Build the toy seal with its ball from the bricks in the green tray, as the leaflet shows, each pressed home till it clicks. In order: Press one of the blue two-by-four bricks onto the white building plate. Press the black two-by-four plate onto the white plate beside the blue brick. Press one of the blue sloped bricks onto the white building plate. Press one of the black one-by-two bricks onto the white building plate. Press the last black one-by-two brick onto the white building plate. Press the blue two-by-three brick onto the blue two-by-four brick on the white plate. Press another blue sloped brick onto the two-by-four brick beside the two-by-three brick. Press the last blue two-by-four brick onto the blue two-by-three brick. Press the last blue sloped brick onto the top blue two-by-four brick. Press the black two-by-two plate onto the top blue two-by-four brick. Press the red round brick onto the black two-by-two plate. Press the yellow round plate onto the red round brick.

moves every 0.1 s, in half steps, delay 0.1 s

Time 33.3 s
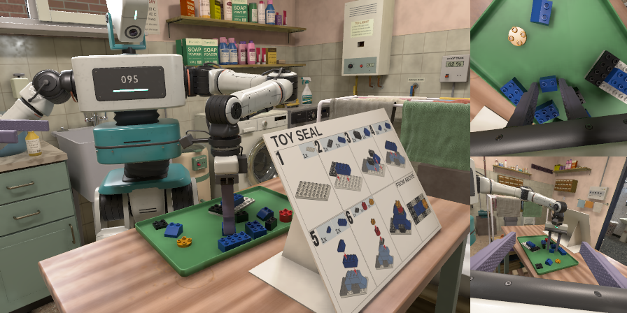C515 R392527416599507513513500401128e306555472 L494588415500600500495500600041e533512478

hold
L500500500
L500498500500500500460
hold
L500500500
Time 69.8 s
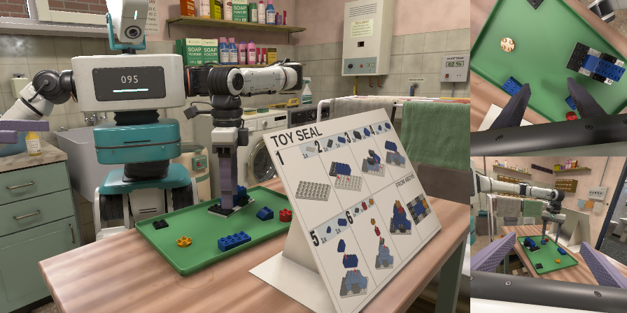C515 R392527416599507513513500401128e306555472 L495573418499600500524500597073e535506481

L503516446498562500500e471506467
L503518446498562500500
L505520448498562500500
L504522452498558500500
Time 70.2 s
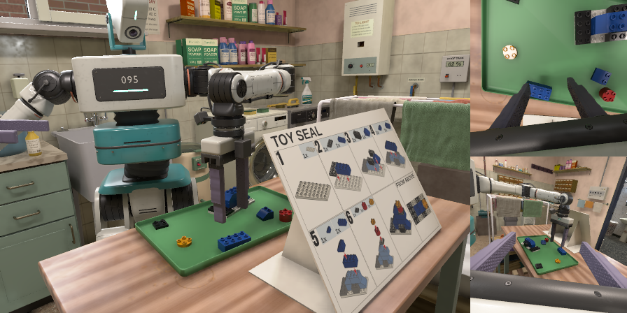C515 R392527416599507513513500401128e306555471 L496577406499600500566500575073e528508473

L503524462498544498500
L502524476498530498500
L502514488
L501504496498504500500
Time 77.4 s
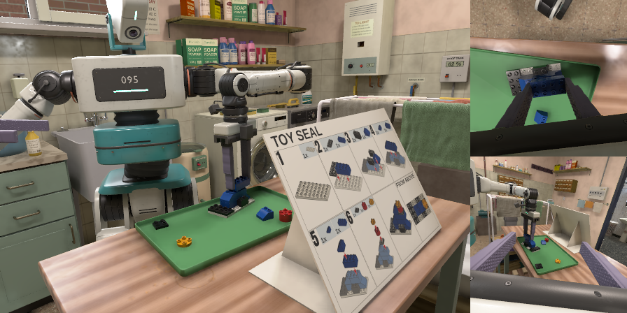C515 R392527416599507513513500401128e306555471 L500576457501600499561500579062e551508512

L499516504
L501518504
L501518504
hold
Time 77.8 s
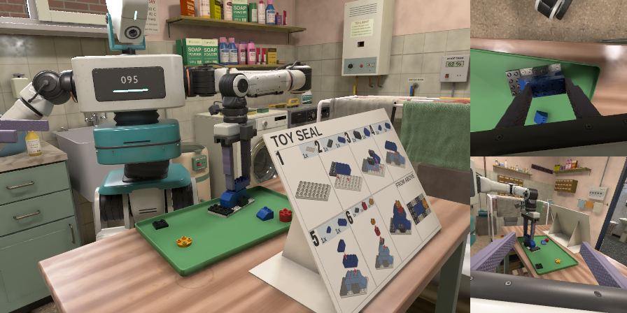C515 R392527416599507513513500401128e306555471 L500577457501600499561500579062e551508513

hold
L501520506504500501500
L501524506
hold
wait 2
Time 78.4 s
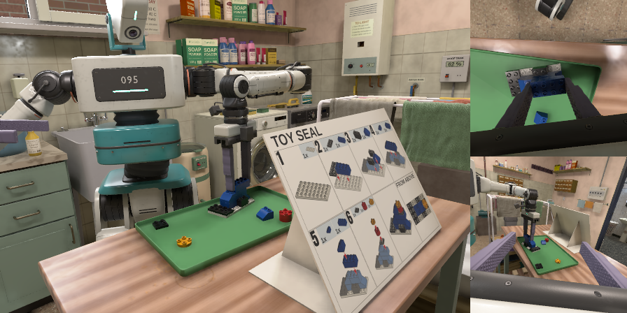C515 R392527416599507513513500401128e306555471 L500577457501600499561500579062e551508513

L502510502502500500500
L500502500502500500511
L500500498
L500500500500500500500
hold
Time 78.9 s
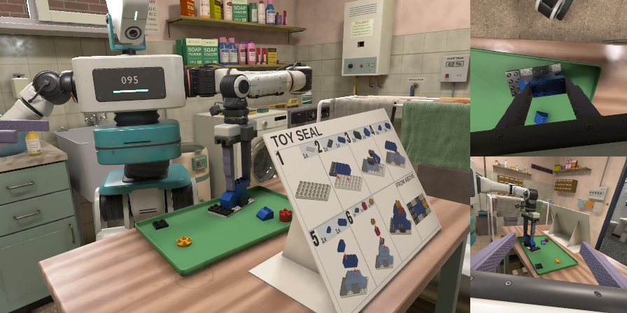C515 R392527416599507513513500401128e306555471 L500577457500600499561500579073e551508513

L500496500
L500480498
L503462496500496500500
L508456487500480500500e497480493
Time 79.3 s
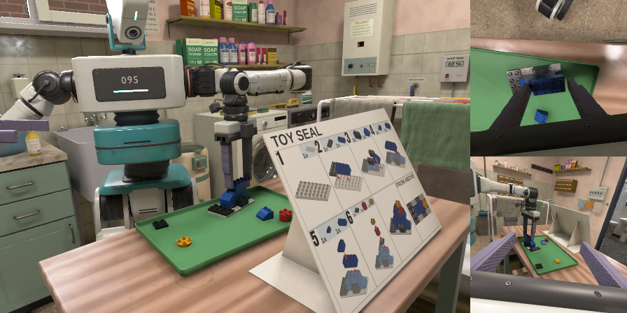C515 R392527416599507513513500401128e306555471 L500573457501600499560500580073e551507513

L517462473500462500468
L525482464500450500500
L528500458500444500500
L530510457500442500500
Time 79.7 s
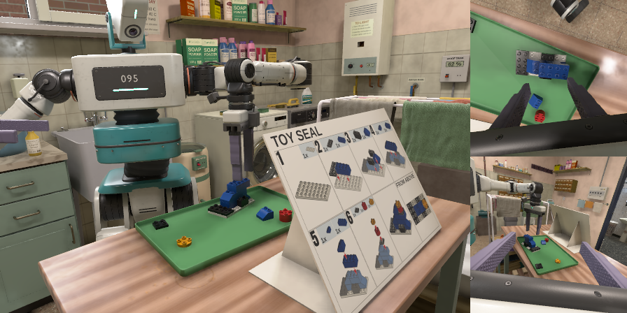C515 R392527416599507513513500401128e306555472 L505568449500600500528500596073e550505509

L530516457500440500500
L528522456500440500500
L528528456498442500500
L528536458498444500500e495506481
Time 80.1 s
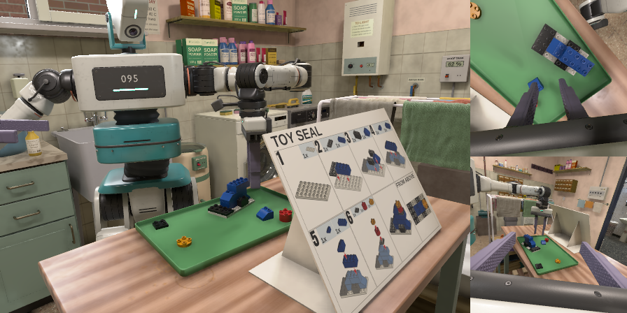C515 R392527416599507513513500401128e306555472 L511572441500600501488499599041e549506506

L525540462500448500500e493506481
L519540471500462500500e495508485
L511536484498478500500
L505520493498490500500
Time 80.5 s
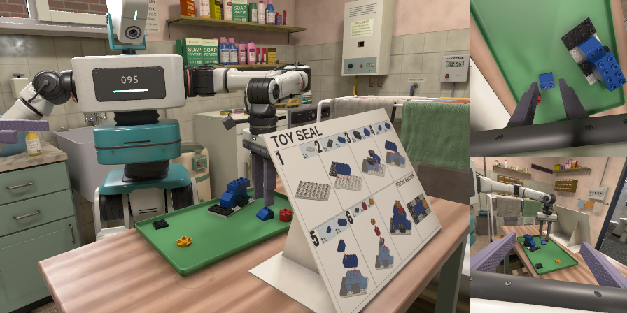C515 R392527416599507513513500401128e306555471 L516581433500600501454499589041e547508501

hold
hold
hold
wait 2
L498518500
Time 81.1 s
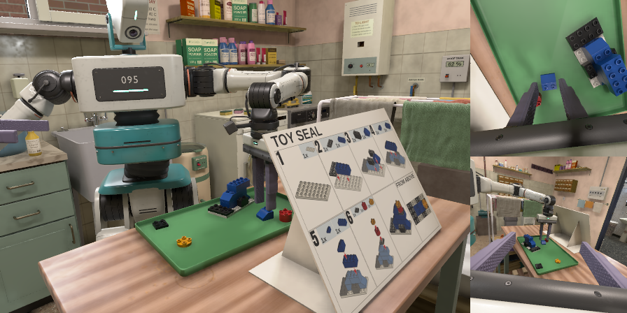C515 R392527416599507513513500401128e306555471 L516582433500600500453500588041e547509501

L498534500
L500530500
L500520500
hold
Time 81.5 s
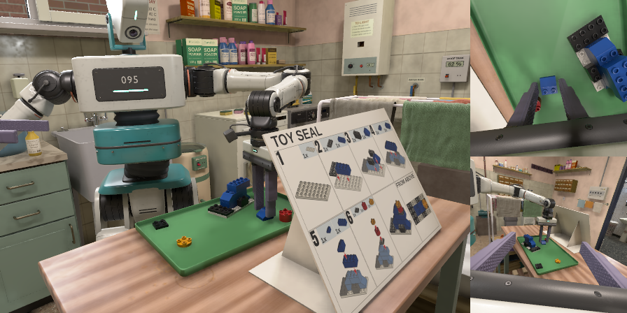C515 R392527416599507513513500401128e306555471 L516588433500600500453500588041e547511501

L500502500
L500500500500500500460
hold
hold
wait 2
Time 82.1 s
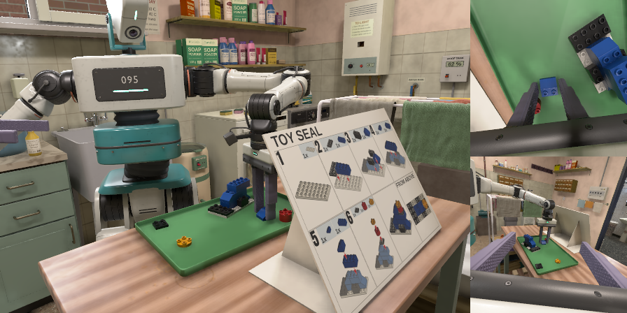C515 R392527416599507513513500401128e306555471 L516588433500600500453500588037e547511500

hold
hold
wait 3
L500486500
L500468502
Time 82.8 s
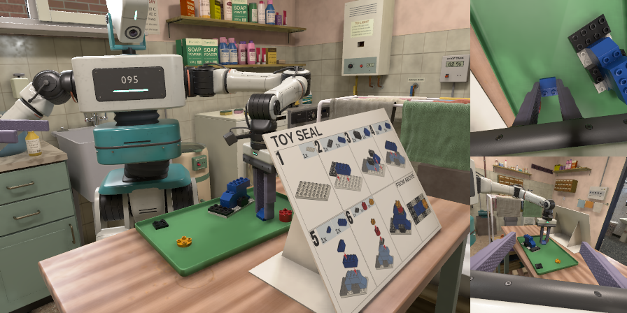C515 R392527416599507513513500401128e306555471 L515587433500600500453500588030e547510501

L492444511500494500500
L480428521500486500500
L462430540500476500500
L449444558502466500500
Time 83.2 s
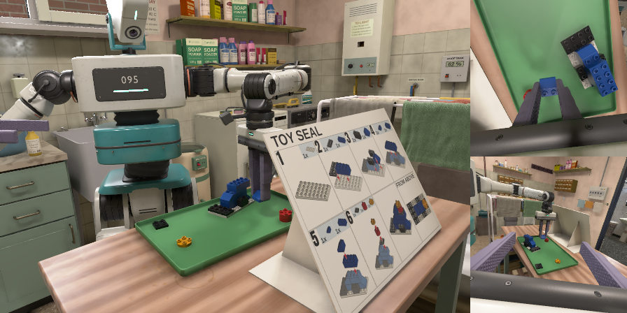C515 R392527416599507513513500401128e306555471 L511573438500600499444501583030e548506504

L441462569502460500500
L441480567502460500500
L452500552502468502500
L469514535502480502500
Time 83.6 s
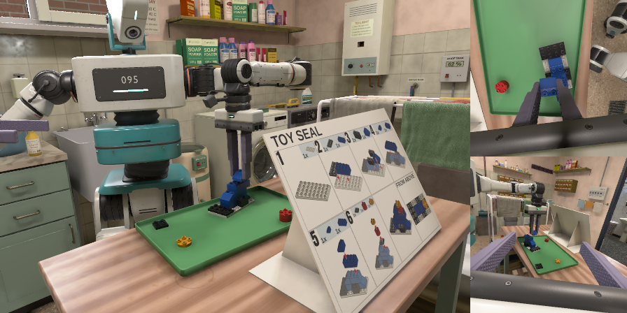C515 R392527416599507513513500401128e306555471 L499568452500600499423500564030e549505508

L485512518502490502500
hold
hold
hold
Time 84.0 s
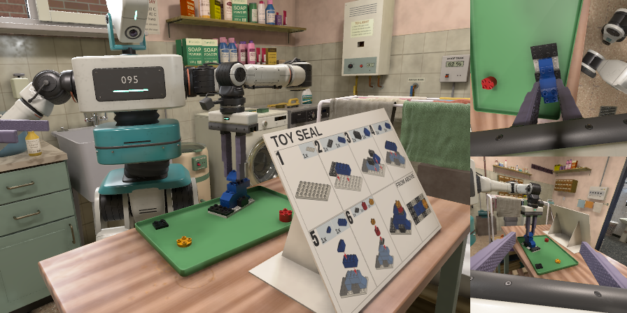C515 R392527416599507513513500401128e306555471 L497570454499600500420499560030e550506508

L500504500
L500506498
L500506498
L500506500
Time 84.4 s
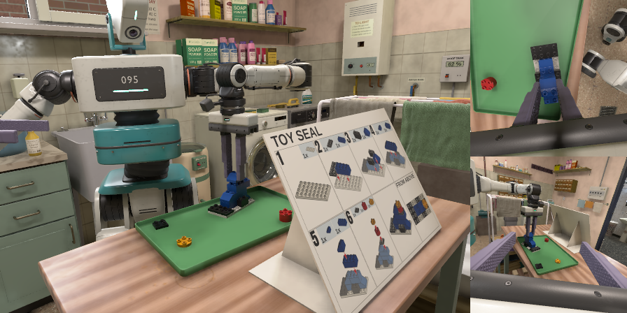C515 R392527416599507513513500401128e306555471 L497571454499600500420499561030e549506508

L500508500
L502510500
L502514502e498496502
L501520504502500500500
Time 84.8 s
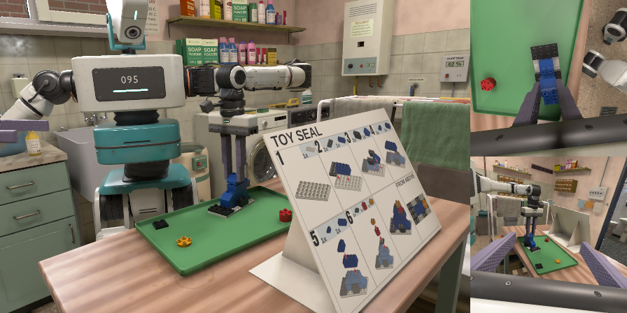C515 R392527416599507513513499401128e306555471 L497571454499600500420500561030e549506508

L501526506
L501530506
L501532508502500500500
hold
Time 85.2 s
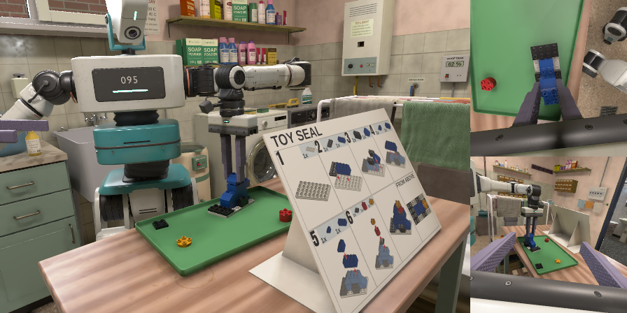C515 R392527416599507513513499401128e306555471 L497571454500600500420500561030e549505508

hold
L501516504
L502502502500500502500
L502496498
L500492498
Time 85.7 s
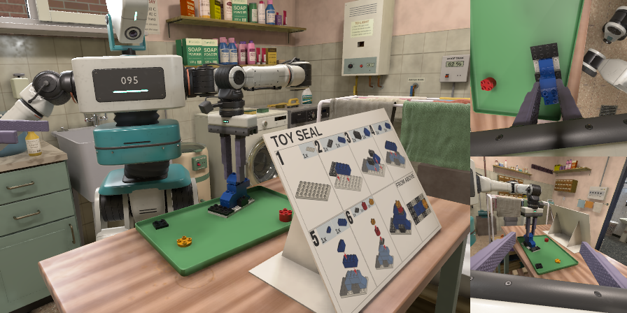C515 R392527415599507513513500401128e306556471 L497571454500600500421500561030e549505508

L500494500
L502500502
L502504500
L500504500
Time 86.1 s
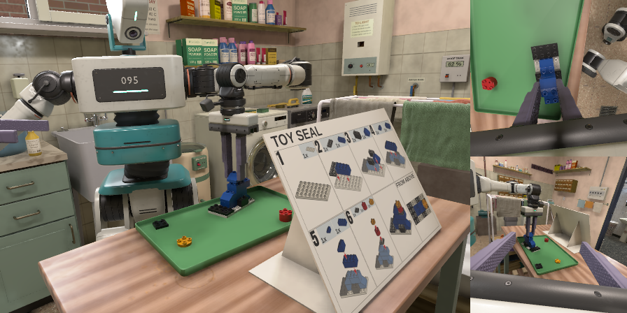C515 R392527416599507513513500401128e305555471 L498571454500600500420499561030e550505508

L498506500
L498510500
L500514500
L499518504
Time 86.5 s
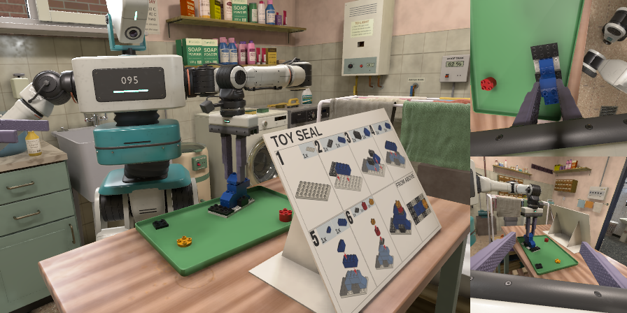C515 R392527416599507513513499401128e306555471 L497571454500600500420500561030e550505508

L499526504502500500500
L501526504
L501524506
hold
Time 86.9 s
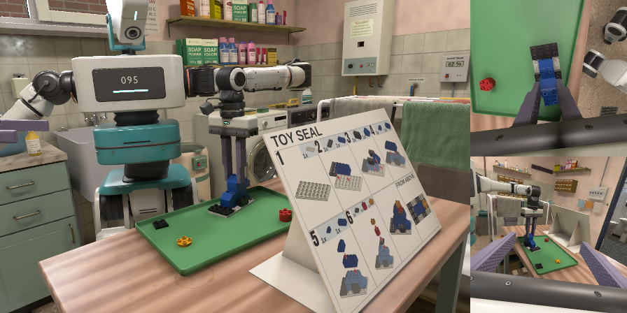C515 R392527416599507513513499401128e306555471 L497572454500600500420500561030e550506508

L501524506504500501500
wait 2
L502512502502500500500
L500502498500500500511
L500500498
hold
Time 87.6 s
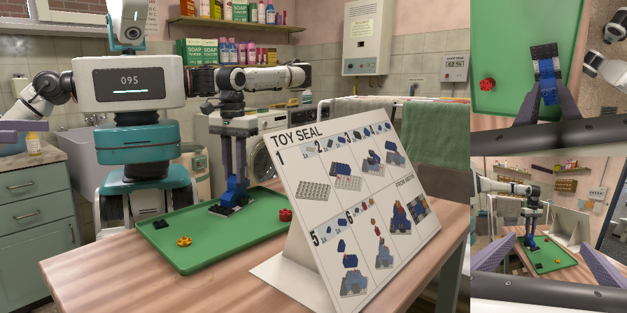C515 R392527416599507513513500401128e306556471 L497572454500600500420500561030e550506508

L500498500
hold
L500500500
L500498500
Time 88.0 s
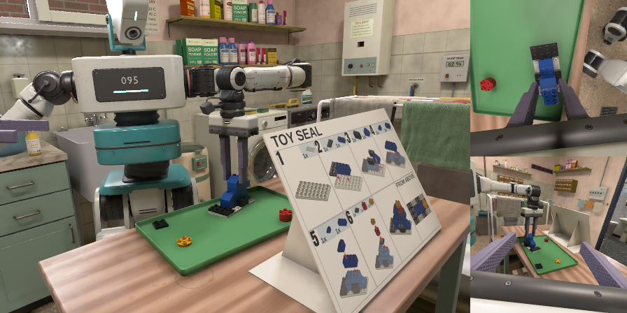C515 R392527416599507513513500401128e306555471 L497572454500600500420500561041e550506508

L500480500
L496462497500496500500
L473460483500480500500
L445466468500462500500
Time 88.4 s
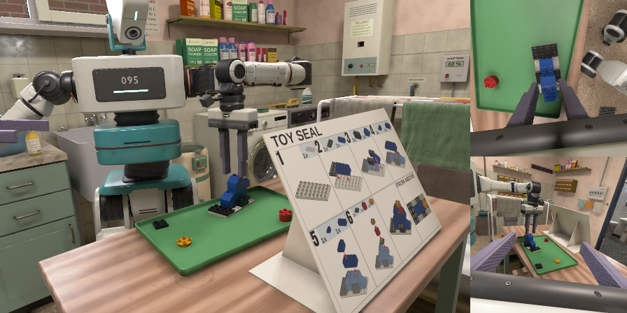C515 R392527416599507513513500401128e306555471 L495566452499600500417500555041e548504505

L426486457500446500500e464484416
L415506451500438500500e453486408
L414520448500436500500
L414526448500436500500
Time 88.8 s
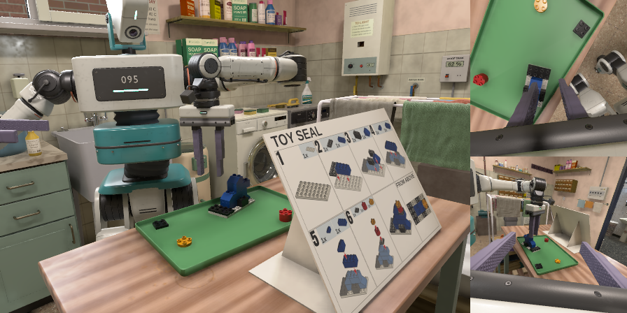C515 R392527416599507513513500401128e306555472 L477565442500600500401500514041e538501485

L414532448500438502500
L415538451498438502500
L421544454498442500500
L430550457498448500500
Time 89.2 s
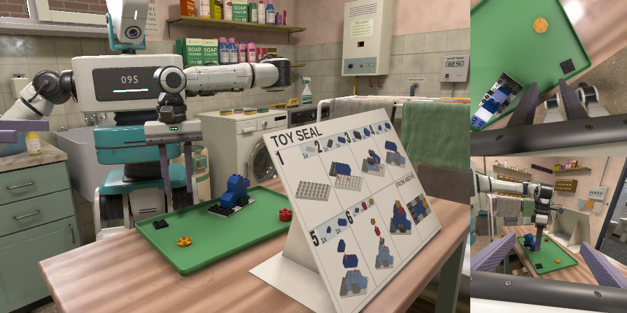C515 R392527416599507513513500401128e306555472 L459574431500600500405500468041e523504469

L450548471498464502500
L475540483498480502500
L491524492
L498508498500498500500
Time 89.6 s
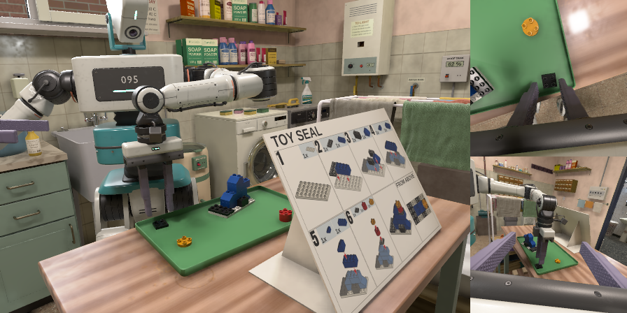C515 R392527416599507513513500401128e306555471 L451582426500600500413500451041e516509464

hold
hold
hold
L500504502
L500512502
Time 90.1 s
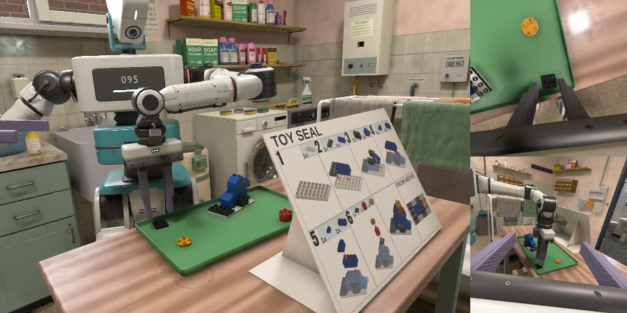C515 R392527416599507513513500401128e306555472 L451582427500600500413500451041e516509464

L500526502
L500534500
L500528500
L500518500
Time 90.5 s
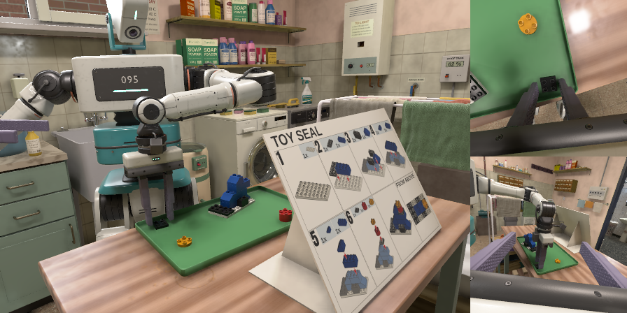C515 R392527416599507513513500401128e306555472 L451588427500600500413500451041e516512464

L500510500
hold
hold
L500498500500498500460
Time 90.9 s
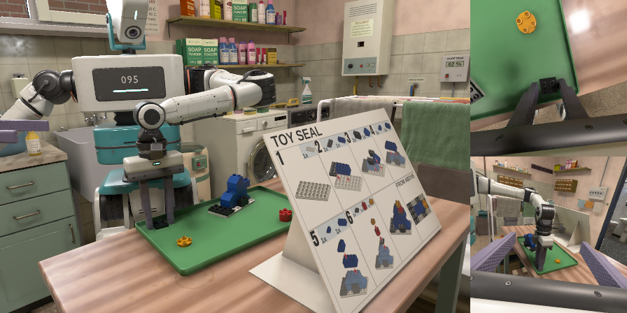C515 R392527416599507513513500401128e306555472 L451590427500600500413500451041e516513464

hold
hold
hold
hold
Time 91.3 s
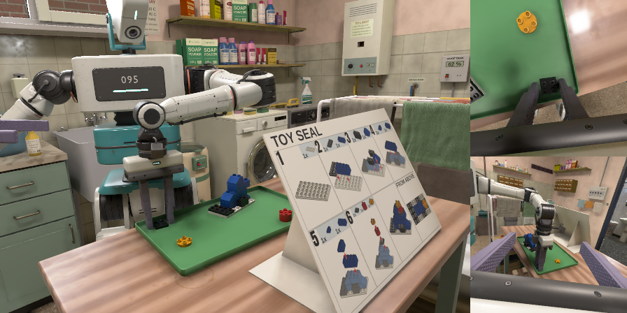C515 R392527416599507513513500401128e306555472 L451590427500600500413500450031e516513464

hold
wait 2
L500482500
L504462501500502500500e504474501
L513444508500508500500
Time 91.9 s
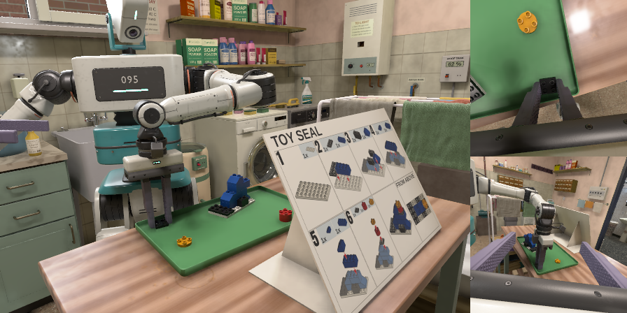C515 R392527416599507513513500401128e306555471 L451587427500600500413500450030e516510464

L525434519500518500500
L545436530500530500500
L562446541502540500500
L571458547502546500500
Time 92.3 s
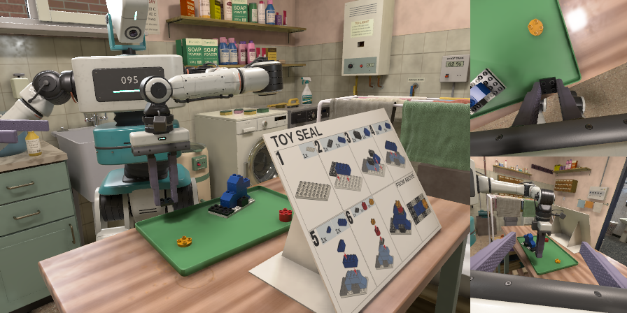C515 R392527416599507513513500401128e306555471 L459573432500600499406499466030e526503471

L576468550502548498500
L578474552500550498500
L578478552500552500500
L580484553502552500500
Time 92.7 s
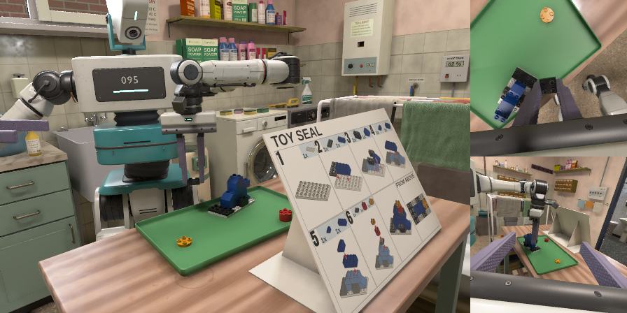C515 R392527416599507513513500401128e306555471 L474567442500600499400500498030e537502483

L580488553502552498500
L580494553500552498500e541502592
L578498552500552498500e534502595
L567506544502544498500e526508584
